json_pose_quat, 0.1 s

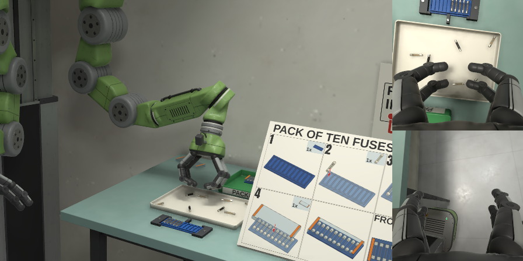R 321 -319 56, 53 20 -82, 15 -98 -13, 126, tips 18 -74 147, 18 74 147, -18 74 147, -18 -74 147. L 499 168 42, 11 -38 -92, -96 -28 0, 33, tips 18 25 131, 18 -24 131, -18 -24 131, -18 24 131. Base. Camera 1387 -953 590, -61 75 -26, 77 64 4
{"right": {"position": [0.321, -0.319, 0.056], "rotation": [0.087, -0.953, -0.055, -0.284], "gripper": 0.126, "thumb": [0.018, -0.074, 0.147], "index": [0.018, 0.074, 0.147], "middle": [-0.018, 0.074, 0.147], "ring": [-0.018, -0.074, 0.147]}, "left": {"position": [0.499, 0.168, 0.042], "rotation": [0.122, 0.782, -0.589, 0.161], "gripper": 0.033, "thumb": [0.018, 0.025, 0.131], "index": [0.018, -0.024, 0.131], "middle": [-0.018, -0.024, 0.131], "ring": [-0.018, 0.024, 0.131]}, "base": [0.000, 0.000, 0.000]}

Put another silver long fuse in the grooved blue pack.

{"right": {"rotation": [0.086, -0.953, -0.055, -0.285]}, "left": {"position": [0.494, 0.184, 0.036], "rotation": [0.118, 0.786, -0.588, 0.152]}}
